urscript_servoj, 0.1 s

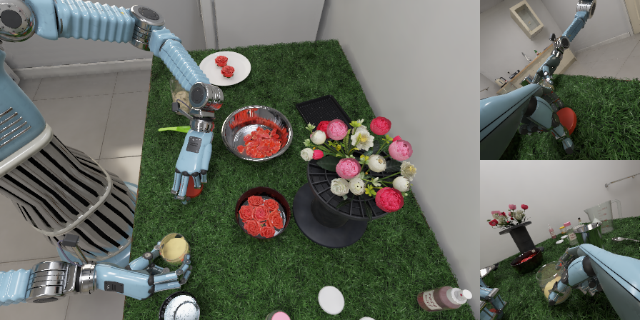R joints 35 31 -50 87 -138 13 -114, 554 86 34, -17 85 -50, 98 20 0, 58, tips 16 53 128, 26 129 127, 6 127 128, -10 65 58, -22 63 51. L joints 12 63 -18 95 106 -55 -67, 447 258 18, 0 0 -100, -41 91 0, 81, tips 16 -40 128, 26 -138 127, 7 -138 127, -9 -63 69, -22 -60 59. Torso joints 364. Camera 793 73 701, -35 41 -84, 77 63 -2
servoj([0.6055, 0.5341, -0.8762, 1.5165, -2.4113, 0.2182, -1.9858]) # right
rq_move(117) # right
set_thumb([0.016, 0.053, 0.128]) # right
set_index([0.026, 0.129, 0.127]) # right
set_middle([0.006, 0.127, 0.128]) # right
set_ring([-0.010, 0.065, 0.058]) # right
set_little([-0.022, 0.063, 0.051]) # right
servoj([0.2177, 1.1061, -0.3199, 1.6533, 1.8509, -0.9574, -1.1726]) # left
rq_move(63) # left
set_thumb([0.016, -0.040, 0.128]) # left
set_index([0.026, -0.138, 0.127]) # left
set_middle([0.007, -0.138, 0.127]) # left
set_ring([-0.009, -0.063, 0.069]) # left
set_little([-0.022, -0.060, 0.059]) # left
set_torso([0.364])

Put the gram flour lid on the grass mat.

rq_move(153) # right
set_thumb([0.017, 0.066, 0.128]) # right
set_index([0.025, 0.117, 0.127]) # right
set_middle([0.007, 0.118, 0.126]) # right
set_little([-0.021, 0.062, 0.051]) # right
servoj([0.2184, 1.1088, -0.3180, 1.6557, 1.8522, -0.9590, -1.1698]) # left
rq_move(64) # left
set_thumb([0.016, -0.039, 0.127]) # left
set_ring([-0.010, -0.064, 0.071]) # left
set_little([-0.021, -0.061, 0.061]) # left
